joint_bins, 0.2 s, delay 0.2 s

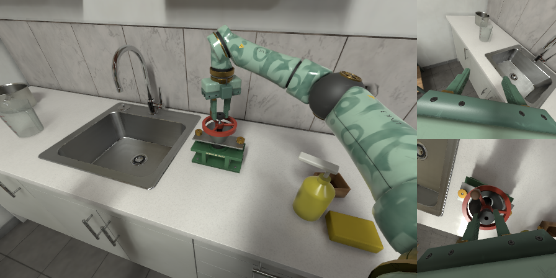R joints 98 39 -79 66 -139 127 -10, 587 -317 1087, 0 0 -100, -14 -99 0, 31. L joints 52 46 -24 129 68 -116 -96, 545 287 1170, 86 7 -50, 9 -100 1, 72. Torso joints 349. Base. Head -28 38. Camera 139 -40 1397, 70 -36 -62, -46 -89 0

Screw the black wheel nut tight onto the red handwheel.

127 129 129 130 126 127 135 53 128 128 128 128 128 128 128 166 128 128 128 128 128 128
